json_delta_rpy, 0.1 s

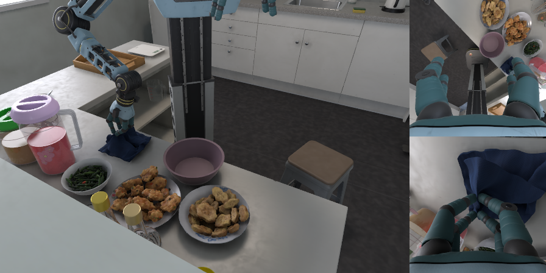R 199 -362 70, -15 -32 -94, 61 72 -34, 0, tips 18 -8 131, 19 7 132, -19 6 132, -19 -9 132. L 495 -5 535, 0 0 -100, 0 -100 0, 112, tips 19 66 131, 19 -66 131, -19 -66 131, -19 66 131. Camera 1120 -270 678, -77 21 -60, 27 96 -1

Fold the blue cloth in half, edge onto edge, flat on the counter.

{}
